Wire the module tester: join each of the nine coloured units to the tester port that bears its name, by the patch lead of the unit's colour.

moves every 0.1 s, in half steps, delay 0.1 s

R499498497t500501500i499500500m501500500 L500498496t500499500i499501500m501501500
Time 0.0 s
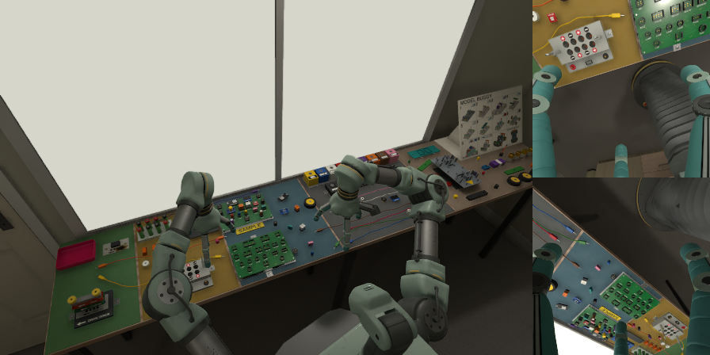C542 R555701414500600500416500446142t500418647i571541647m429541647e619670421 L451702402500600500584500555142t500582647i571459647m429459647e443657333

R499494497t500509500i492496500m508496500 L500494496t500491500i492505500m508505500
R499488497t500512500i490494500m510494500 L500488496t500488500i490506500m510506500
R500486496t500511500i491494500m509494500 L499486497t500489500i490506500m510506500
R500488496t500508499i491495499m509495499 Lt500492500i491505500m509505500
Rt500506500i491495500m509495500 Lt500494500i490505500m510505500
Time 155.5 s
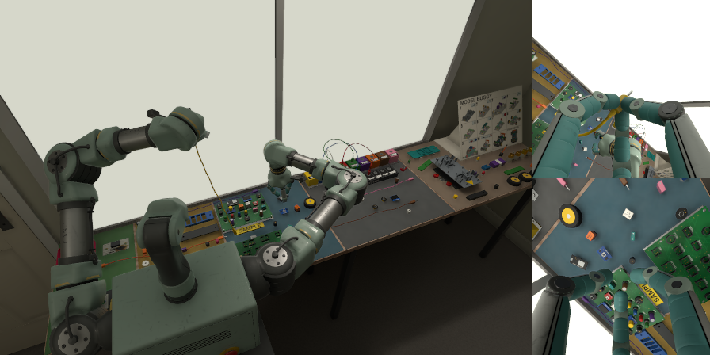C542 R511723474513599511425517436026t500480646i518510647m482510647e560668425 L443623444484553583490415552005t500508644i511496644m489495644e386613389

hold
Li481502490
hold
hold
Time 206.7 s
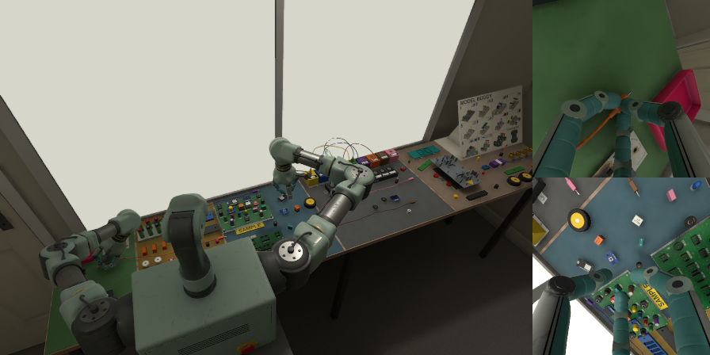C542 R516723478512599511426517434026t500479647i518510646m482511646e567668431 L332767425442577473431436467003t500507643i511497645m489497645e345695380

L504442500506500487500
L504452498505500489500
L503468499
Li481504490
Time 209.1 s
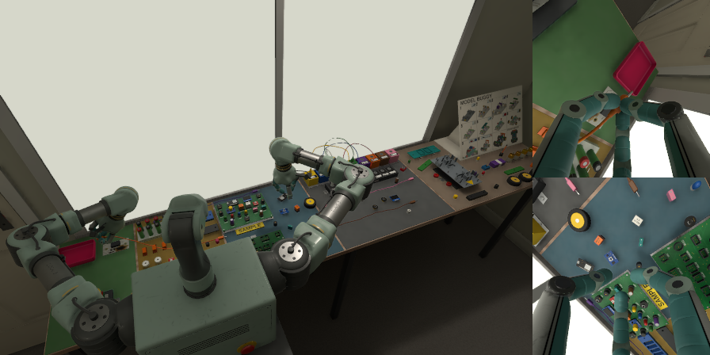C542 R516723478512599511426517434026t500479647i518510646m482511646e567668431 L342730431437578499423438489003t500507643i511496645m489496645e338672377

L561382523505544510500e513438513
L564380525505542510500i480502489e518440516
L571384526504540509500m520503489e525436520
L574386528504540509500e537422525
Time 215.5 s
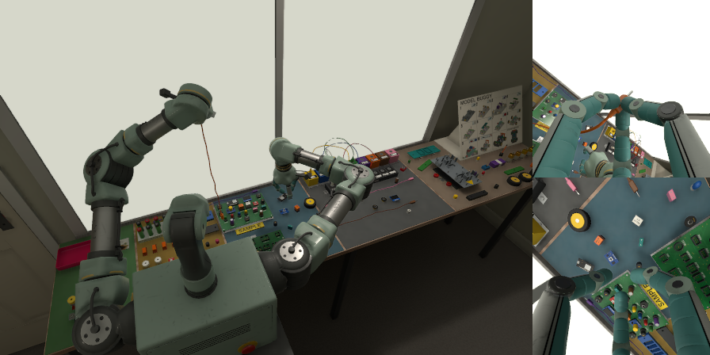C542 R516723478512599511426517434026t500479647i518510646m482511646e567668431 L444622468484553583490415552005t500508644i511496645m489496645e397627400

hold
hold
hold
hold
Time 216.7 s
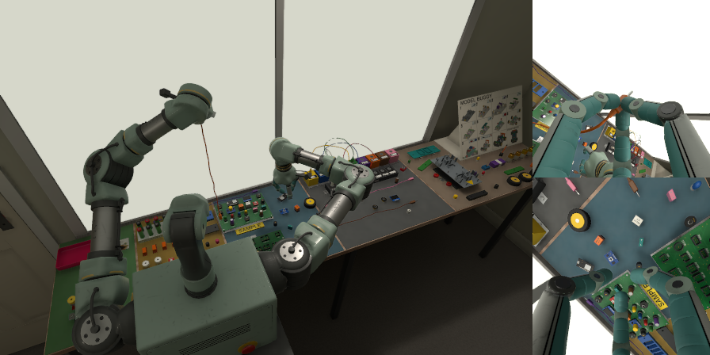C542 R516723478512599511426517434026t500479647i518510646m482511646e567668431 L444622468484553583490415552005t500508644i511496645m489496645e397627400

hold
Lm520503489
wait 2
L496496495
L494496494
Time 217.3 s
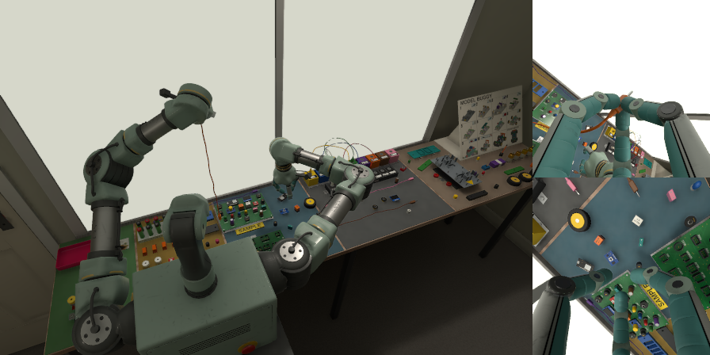C542 R516723478512599511426517434026t500479647i518510646m482511646e567668431 L444622468484553583490415552005t500508644i511496645m489496645e397627400

L492496493
L491498492
L491498492500502500500
L491498492500506500500
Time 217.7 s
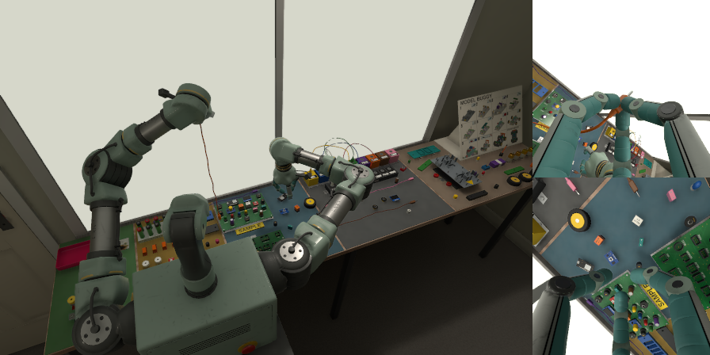C542 R516723478512599511426517434026t500479647i518510646m482511646e567668431 L443622467484553583490415552005t500508644i511496645m489496645e396627400

L491496492500510500500
L491496492500514500500e486530512
L491496492500514500500e486530512
L490498494e489524510
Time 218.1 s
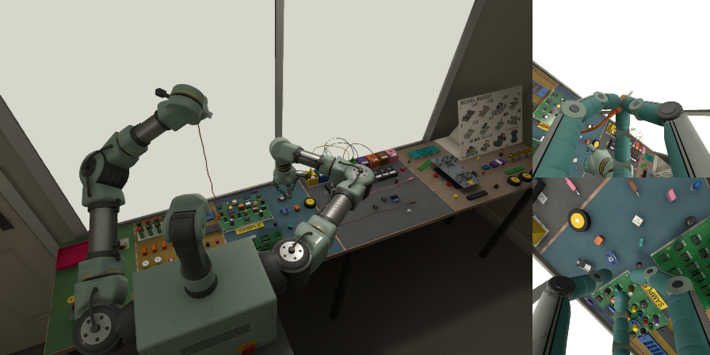C542 R516723478512599511426517434026t500479647i518510646m482511646e567668431 L442622467488553584493415553005t500508644i511496645m489496645e394628401

L490498494
L492498493
L494498491
hold
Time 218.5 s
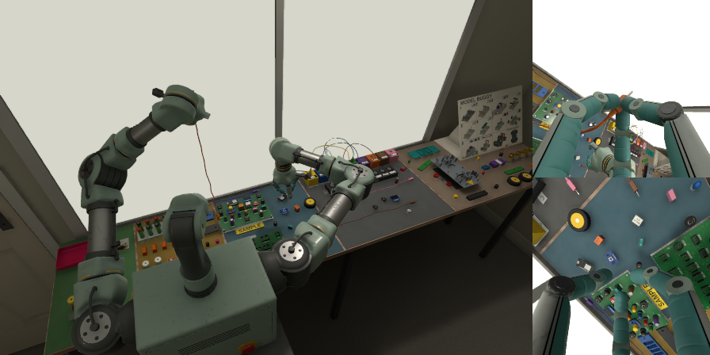C542 R516723478512599511426517434026t500479647i518510646m482511646e567668431 L441622466491553584495415553005t500508644i511496645m489496645e392630401

L494496494
hold
hold
L499498495
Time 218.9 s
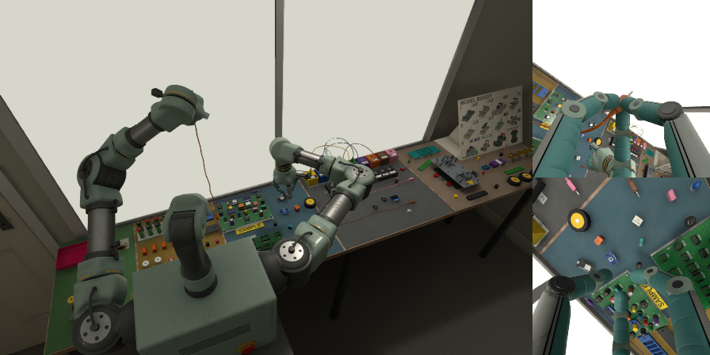C542 R516723478512599511426517434026t500479647i518510646m482511646e567668431 L441622466491553584495415553005t500508644i511496645m489496645e391630401

L499498495
hold
hold
hold
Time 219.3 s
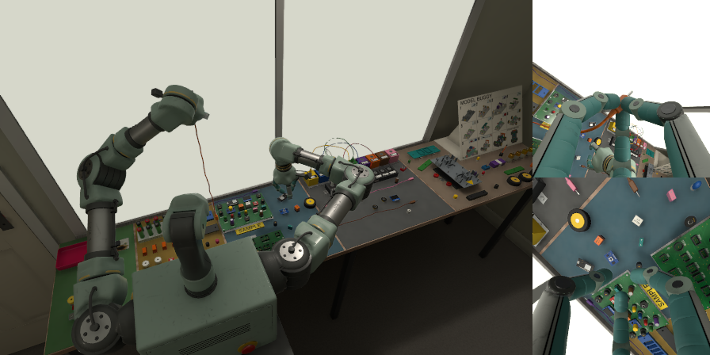C542 R516723478512599511426517434026t500479647i518510646m482511646e567668431 L441622466491553584495415553005t500508644i511496645m489496645e391630401

B500499500
B500495500
B499489500
Lt501500500 B499483500
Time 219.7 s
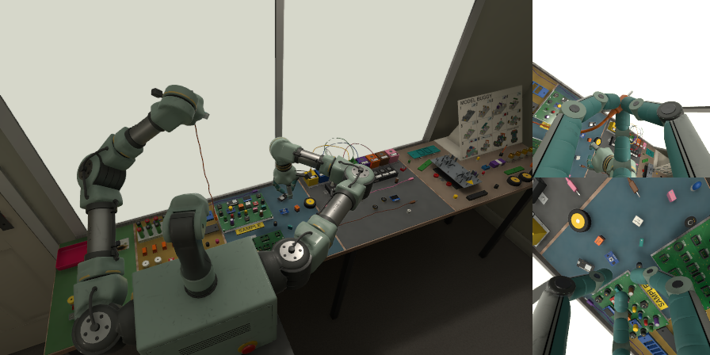C542 R517723478513599511427517434026t500479647i518510646m482511646e568668431 L441622466491553584494415553005t500508644i511496645m489496645e391630401

Lt501500500 B498477500
Lt501500500 B498471500
Lt501500500m520502489 B497466500
Lt501500500 B498462500
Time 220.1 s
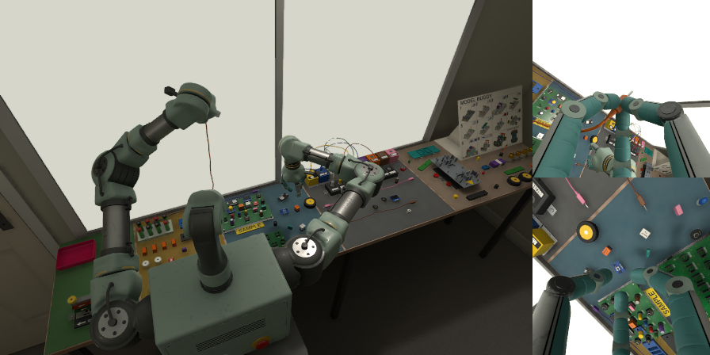C542 R526723481513599511426517434026t500479647i518510646m482511646e576668433 L451622469491553584495415553004t500508644i511496645m489496645e400630404

Lt501500500 B497457500
Lt501500500 B497453500
B496449500
B497445500
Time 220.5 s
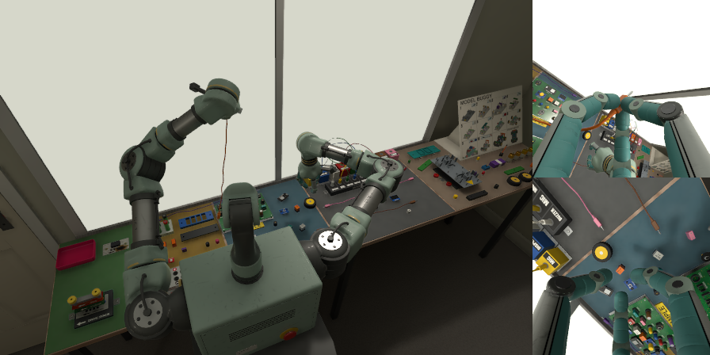C542 R543723486512599511426517434026t500479647i518510646m482511646e592668438 L467622474491553584495415553004t500508644i511496645m489496645e416630409

B496441500
B496439500
B496437500
B496435500
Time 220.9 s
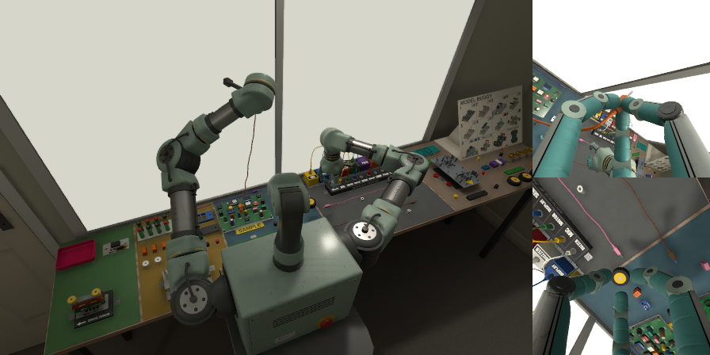C542 R566723493512599511426517434026t500479647i518510646m482511646e614668445 L490622481491553584495415553004t500508644i511496645m489496645e438630415

B495434500
B495433500
B496433500
Lt501501500 B496433500
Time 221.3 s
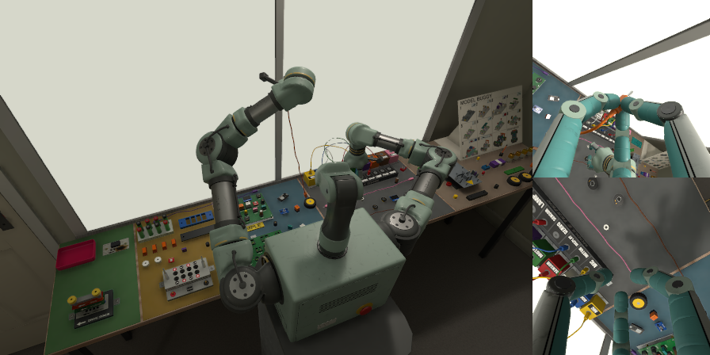C542 R591723500512599511426517434026t500479647i518510646m482511646e639668453 L516622489491553584495415553004t500508644i511496645m489496645e463630423

Lt501501500 B495434500
B495436500
B496438500
B496440500
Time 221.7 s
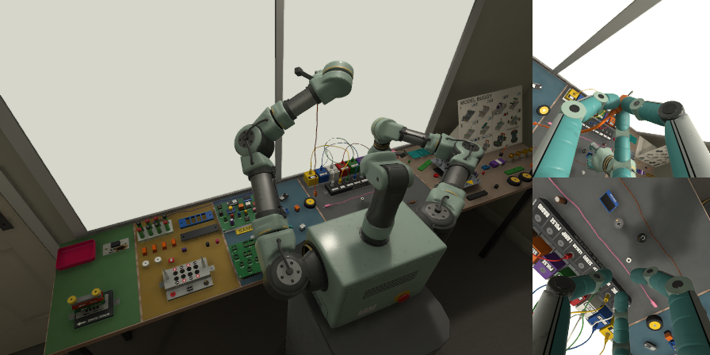C542 R617723508512599511426517434026t500479647i518510646m482511646e664668461 L541622497491553584495416553005t500509644i511496645m489496645e488630430

Lt501500500 B496442500
Lt501500500i479502488 B496445500
B497449500
B497454500
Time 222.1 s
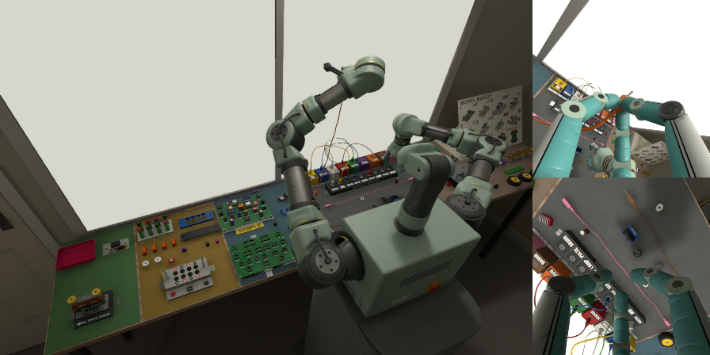C542 R638723515512599511426517434026t500479647i518510646m482511646e686668467 L563622503491553584495415553005t500509644i511496645m489496645e510630437

B497458500
Lm520503489 B497463500
B498468500
B498473500
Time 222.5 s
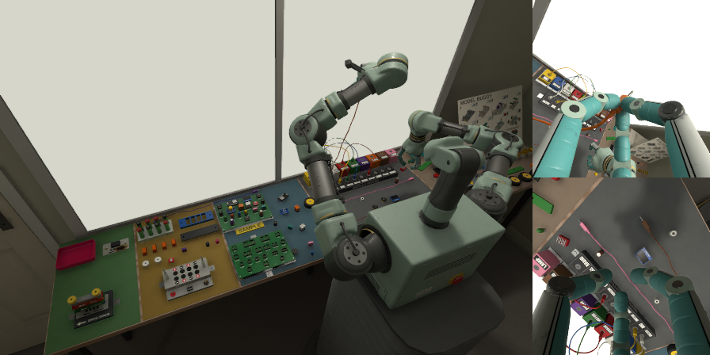C542 R654723520512599511426517434026t500479647i518510646m482511646e703668472 L578622508491553584495415553005t500509644i511496645m489496645e527630442

B499478500
B499484500
B500490500
hold
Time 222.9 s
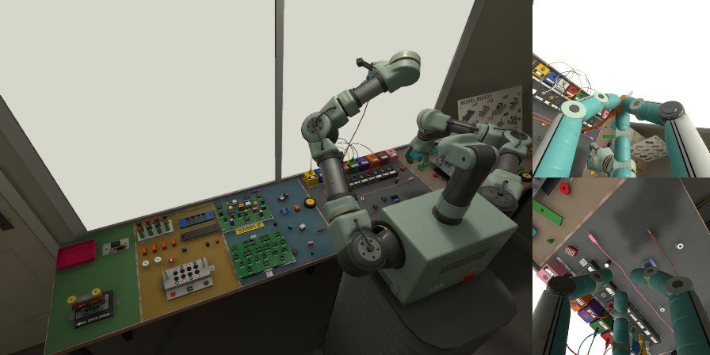C542 R662723522512599511426517434026t500479647i518510646m482511646e712668475 L587622511491553584495415553005t500509644i511496645m489496645e535630445

hold
hold
hold
hold
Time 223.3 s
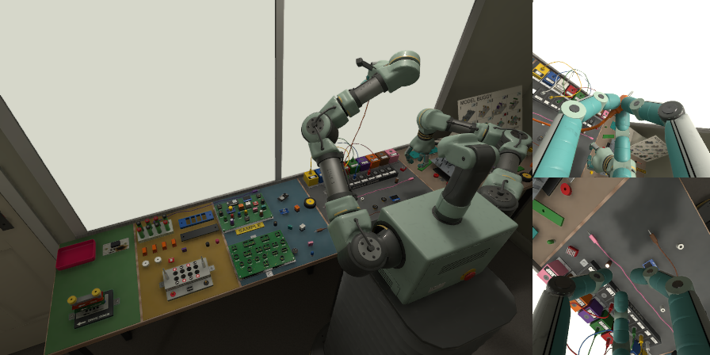C542 R662723522513599511427517434026t500479647i518510646m482511646e713668476 L586622511491553584494415553005t500509644i511496645m489496645e536630445

hold
hold
hold
hold
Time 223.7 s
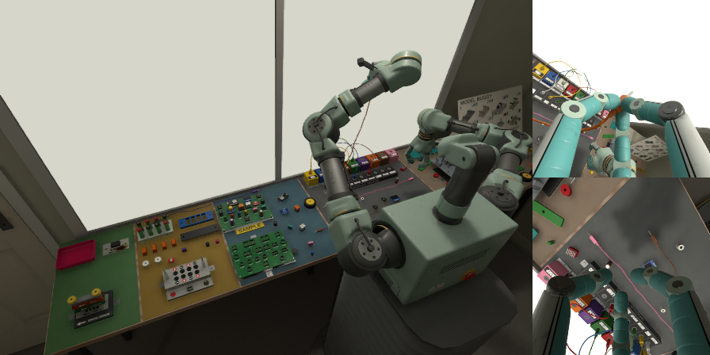C542 R663723522512599511426517434026t500479647i518510646m482511646e713668475 L587622511491553584495415553005t500509644i511496645m489496645e537630446

hold
hold
hold
hold
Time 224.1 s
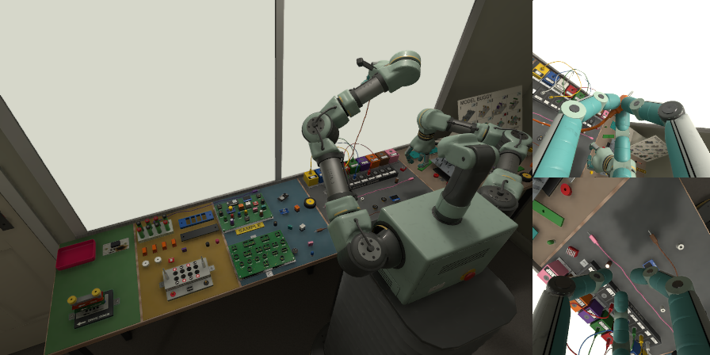C542 R662723522512599511427517434026t500479647i518510646m482511646e713668476 L586622511491553584495415553005t500509644i511496645m489496645e537630445

L500498496
L500498496
L501500494
L506504494
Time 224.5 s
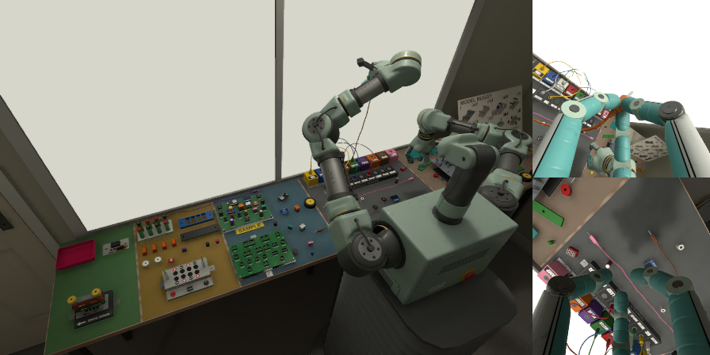C542 R662723522512599511426517434026t500479647i518510646m482511646e713668476 L587622511491553584495415553005t500509644i511496645m489496645e537630446

L510508495
L518514494
L520520494
L523528493
